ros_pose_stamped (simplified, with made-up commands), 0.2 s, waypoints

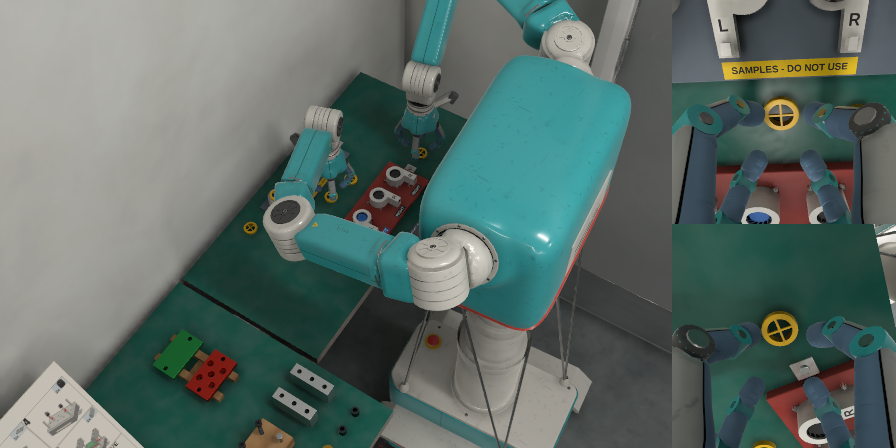R 314 -210 848, -1 1 -100, -26 97 1, 46, tips 0 -30 123, 30 0 123, 0 30 123, -30 0 123. L 438 -12 845, 0 -1 -100, 63 -78 0, 40, tips 0 27 123, 26 0 123, 0 -26 123, -26 0 123. Base. Camera -232 948 2415, 32 -46 -83, -86 -50 -6
right_pose: {position: {x: 0.3144, y: -0.2099, z: 0.8478}, orientation: {x: 0.129, y: -0.992, z: -0.003, w: 0.004}}
right_gripper: {position: 0.0465}
right_thumb: {thumb_x: 0.0000, thumb_y: -0.0301, thumb_z: 0.1232}
right_index: {index_x: 0.0296, index_y: 0.0000, index_z: 0.1230}
right_middle: {middle_x: 0.0000, middle_y: 0.0298, middle_z: 0.1226}
right_ring: {ring_x: -0.0296, ring_y: 0.0000, ring_z: 0.1227}
left_pose: {position: {x: 0.4381, y: -0.0118, z: 0.8454}, orientation: {x: 0.943, y: 0.332, z: -0.003, w: 0.002}}
left_gripper: {position: 0.0398}
left_thumb: {thumb_x: 0.0000, thumb_y: 0.0267, thumb_z: 0.1231}
left_index: {index_x: 0.0264, index_y: 0.0000, index_z: 0.1228}
left_middle: {middle_x: 0.0000, middle_y: -0.0265, middle_z: 0.1230}
left_ring: {ring_x: -0.0263, ring_y: 0.0000, ring_z: 0.1230}
base: {forward: 0.0000, left: 0.0000, turn_left: 0.000}

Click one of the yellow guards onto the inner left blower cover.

right_pose: {position: {x: 0.3136, y: -0.2179, z: 0.8445}, orientation: {x: 0.129, y: -0.992, z: -0.001, w: 0.004}}
right_index: {index_x: 0.0293, index_y: 0.0000, index_z: 0.1229}
right_middle: {middle_x: 0.0000, middle_y: 0.0293, middle_z: 0.1225}
right_ring: {ring_x: -0.0288, ring_y: 0.0000, ring_z: 0.1226}
left_pose: {position: {x: 0.4381, y: -0.0113, z: 0.8455}, orientation: {x: 0.944, y: 0.331, z: -0.003, w: 0.003}}
left_gripper: {position: 0.0403}
left_thumb: {thumb_x: 0.0000, thumb_y: 0.0272, thumb_z: 0.1228}
left_index: {index_x: 0.0268, index_y: 0.0000, index_z: 0.1229}
left_middle: {middle_x: 0.0000, middle_y: -0.0268, middle_z: 0.1231}
left_ring: {ring_x: -0.0267, ring_y: 0.0000, ring_z: 0.1231}
